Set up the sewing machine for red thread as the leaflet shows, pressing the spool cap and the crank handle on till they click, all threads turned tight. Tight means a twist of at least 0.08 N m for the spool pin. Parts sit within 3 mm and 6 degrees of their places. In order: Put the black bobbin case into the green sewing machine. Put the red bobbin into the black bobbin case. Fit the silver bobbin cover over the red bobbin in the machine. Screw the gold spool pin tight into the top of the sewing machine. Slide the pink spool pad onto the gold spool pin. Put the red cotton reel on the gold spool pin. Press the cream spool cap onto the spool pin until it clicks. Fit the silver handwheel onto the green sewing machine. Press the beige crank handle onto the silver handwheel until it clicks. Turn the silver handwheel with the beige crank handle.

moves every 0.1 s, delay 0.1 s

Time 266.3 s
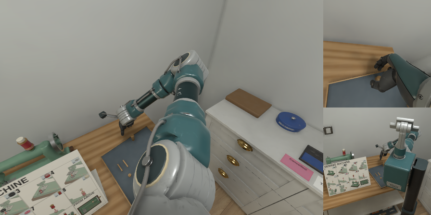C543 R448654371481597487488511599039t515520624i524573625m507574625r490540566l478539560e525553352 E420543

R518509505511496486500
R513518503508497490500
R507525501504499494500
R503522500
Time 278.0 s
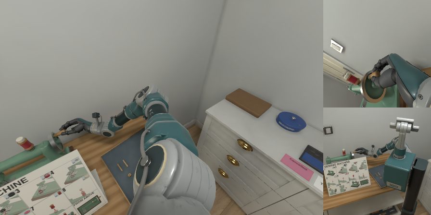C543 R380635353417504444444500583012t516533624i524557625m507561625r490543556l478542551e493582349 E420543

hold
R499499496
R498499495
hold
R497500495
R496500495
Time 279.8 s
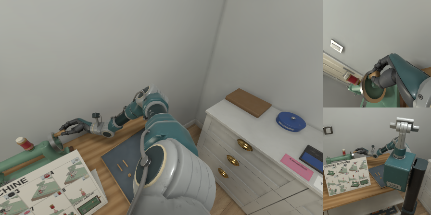C543 R380635353417504444444500583012t516533624i524557625m507561625r490543556l478542551e493582349 E420543

R498499495
R498500495500499500500
R497500494
hold
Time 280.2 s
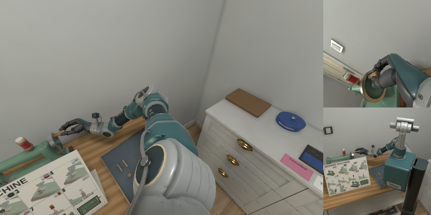C543 R380635353417504444444500583012t516533624i524557625m507561625r490543556l478542551e493582349 E420543

R496499494
R496499493
R496499493
R495500493
R500499498500500500500
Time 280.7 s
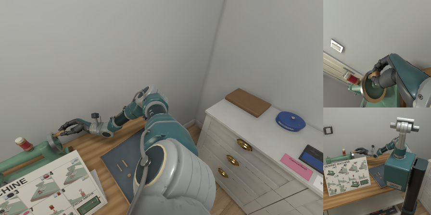C543 R379635353417504444444500583012t516533624i524557625m507561625r490543556l478542551e492582348 E420543

R501499497
hold
hold
hold
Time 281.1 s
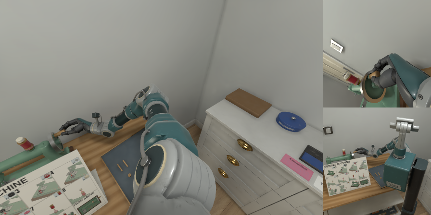C543 R380635353417505444444500583012t516533624i524557625m507561625r490543556l478542551e493582349 E420543

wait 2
R499500495
R498500494
R497500494
R497500494
R496499493
R496499493
R495500493
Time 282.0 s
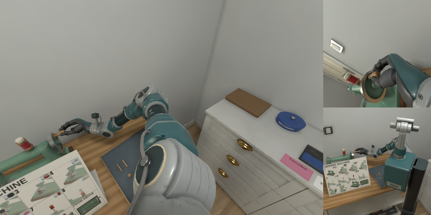C543 R379635353417504444444500583012t516533624i524557625m507561625r490543556l478542551e493582349 E420543

R494500492
hold
R493500491
R492500491
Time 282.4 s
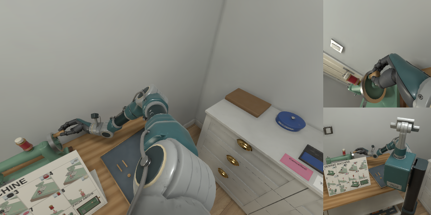C543 R379635353417505444444500583012t516533624i524557625m507561625r490543556l478542551e492582348 E420543

R492500490
R492500490
R491500489
Rm499487495
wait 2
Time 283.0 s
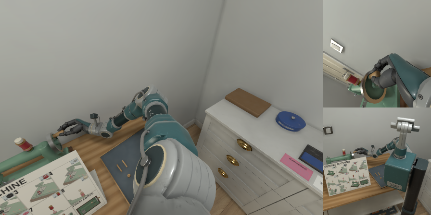C543 R378635352417505444444500583012t516533624i524557625m506561625r490543556l478542551e492583348 E420543

R493501492499499499500
R494501494498499499500
R495502497497499498500
R495503498497499498500
R494504499497500498500
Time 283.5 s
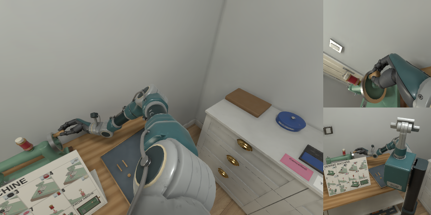C543 R378635353417505444444502583012t516533624i524557625m506561625r490543556l478542551e492582348 E420543

R493504499496500497500
R492505499495500497500
R492506499495500497500
R492508499495500496500
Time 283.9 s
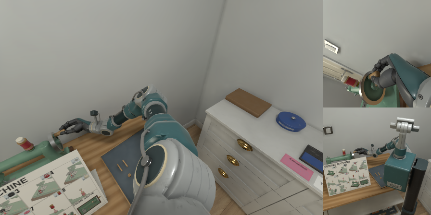C543 R378636355418505443444508582011t518532624i524557625m506560625r490543556l478542551e491582348 E420543

R493509499495500495500t497525490m500489495
R494511499494500495500
R494512498493500494500t494525490m500491496
R496514496493500494500
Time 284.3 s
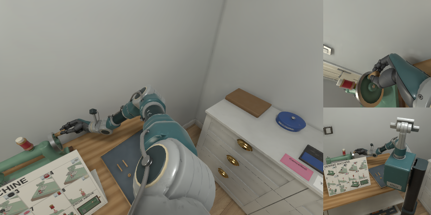C543 R376639357418505443445517581011t522533624i524558625m506559624r490543556l478542551e489583348 E420543

R497515495493500494500t490524490i497488495
R498516493493500494500
R500515491493500494500t486522491i497486494
R502513489493499494500t484521491
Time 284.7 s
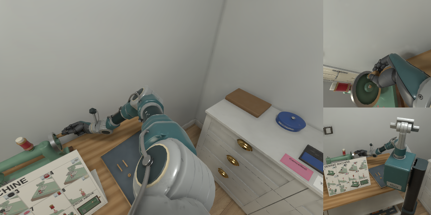C543 R376645357418505443447532579008t526535623i524559625m506558624r490543556l478542551e487583347 E420543

R503512488493499494500
R504511486494499494500t482519492
R505507489494500495500t500514494i499494498m499490495
R507503493495500496500t506510496m499493497
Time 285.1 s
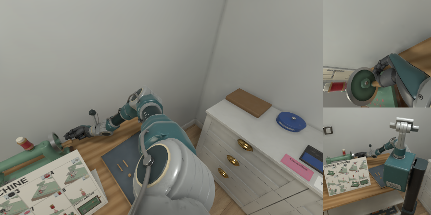C543 R377650354419506442450544574000t512547619i522550622m506555623r490543556l478542551e488583347 E420543

R507503494496500497500t503489505i501507503m500502502r500497510l501497509
R504501496497500498500t502492506i501502503m500499503
Rt501494505
Rt501501502i500497501m500496501
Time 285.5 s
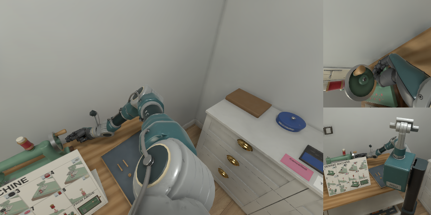C543 R379652352419506441452552571000t514541623i524554625m506555625r490540564l479539557e489582348 E420543

Rt501506498i499497499m500497498
Rt502516494i498492497m500492496r500500498l500501498
R502499499t502521491i497489496m499490495l501500498
R508499503t501512495i499495498m499496498r500500498
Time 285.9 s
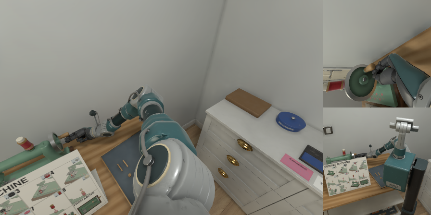C543 R379651352419506441452552571000t515543624i523551625m506552624r490540566l479539559e489582348 E420543

R516499509t500494499i501508500m500509500r500500501l501500500
R520498513503500503500t500479501i501515500m501519501r500500502l500500501
R520496515508500506500t500477502i500519501m501516501
R512495510511499509500i500515500m500514501l500500501
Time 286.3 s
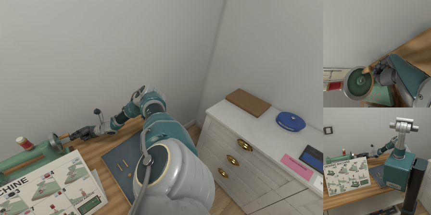C543 R384651356419505441451550572004t515539623i524557625m506559624r490540565l479539558e492581349 E420543

R504494505513499511500l500500501
R499494501515499512500t500498500
R498494501515500512500m500501500
R499494501514500512500
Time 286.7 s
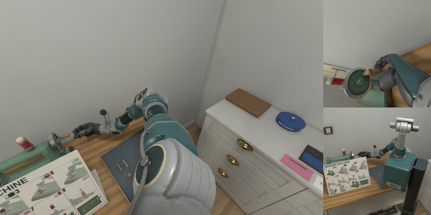C543 R387650359419505441445532578035t515522625i524572625m506572625r490540566l479539559e493584348 E420543

R499494501514499512500
R499494501514499512500
R498493501515499512500
R498494501515500512500
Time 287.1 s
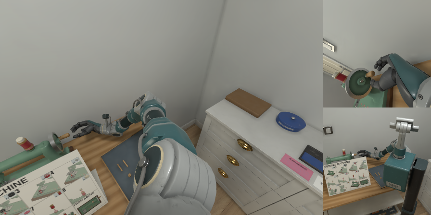C543 R386647360419503441441501581036t515521625i524572625m506572625r490540566l479539560e490589346 E420543

R498494501514500512500
R499494501514499512500
R499493501514499512500
R499494500513499510500
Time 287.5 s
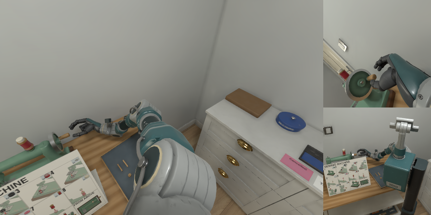C543 R385645361419501441442477578036t515521625i524572625m506572625r490540566l479539560e486596341 E420543

R499495500510500508500
R500495500507500506500
R501497499504500504500
hold
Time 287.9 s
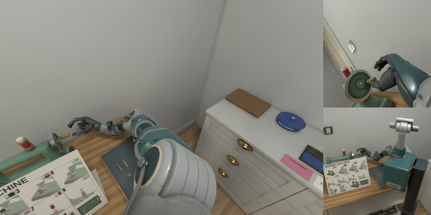C543 R384643362420501440446455571036t515521625i524572625m506572625r490540566l479539560e480601336 E420543

R501498498
hold
hold
hold
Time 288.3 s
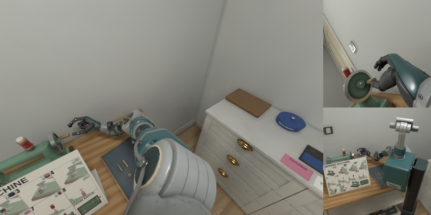C543 R384643362420500440447453571036t515521625i524572625m506572625r490540566l479539560e479602335 E420543

hold
hold
R502498497
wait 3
R501506495
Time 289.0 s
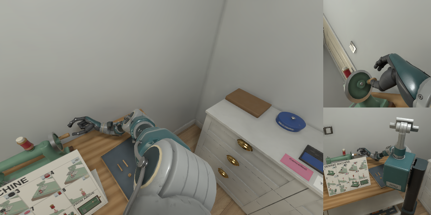C543 R384643362420500440447453571036t515521625i524572625m506572625r490540566l479539560e480602335 E420543

R499513492
R492512487
R486506484500500501500
R487501486
